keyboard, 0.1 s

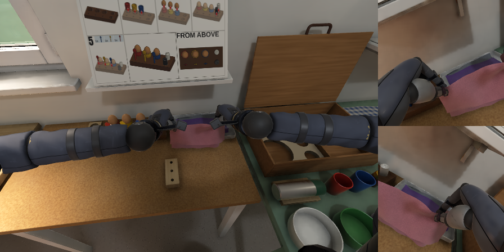R 104 453 444, -21 94 26, -13 -29 95, 0, tips 15 45 125, 16 58 127, 7 45 63, -10 43 56, -22 41 51. L -58 454 428, 30 90 31, 9 30 -95, 0, tips 16 -44 125, 17 -57 127, 6 -45 63, -10 -43 56, -22 -42 51. Base. Head -12 46. Camera 617, 0 72 69, 100 0 0

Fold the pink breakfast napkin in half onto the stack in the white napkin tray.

R> d6 f1 w5 i1 L> d6 f1 w6 i1
